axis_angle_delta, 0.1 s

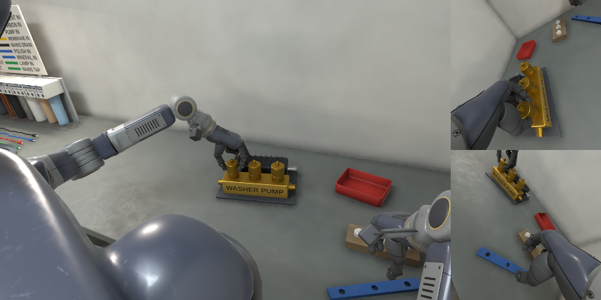R 448 -343 97, 0 0 -100, 84 54 0, 46, tips 15 17 125, 23 76 125, 6 80 126, -10 41 66, -21 39 60. L 595 90 98, 0 0 -100, -62 78 0, 28, tips 9 -25 123, 25 -66 125, 6 -70 125, -10 -43 56, -22 -41 51. Base. Camera -1 -333 594, 69 51 -51, 54 -84 -11

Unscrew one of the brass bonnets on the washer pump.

right position: 0.0 0.0 0.0; gripper: 3.0; thumb: 0.0 0.9 0.0; index: 0.0 -0.5 0.0; middle: 0.0 -1.2 0.0; ring: 0.0 0.0 0.0; little: 0.0 0.0 0.0
left position: 0.1 0.0 -0.1; rotation: 0.00 0.00 1.00 23.5; gripper: 1.4; thumb: 1.3 -2.9 -0.9; index: -0.3 1.0 -0.3; middle: 0.0 1.6 -0.5; ring: 0.0 0.0 0.0; little: 0.1 0.1 0.1
base: 0.0 0.0 0.0
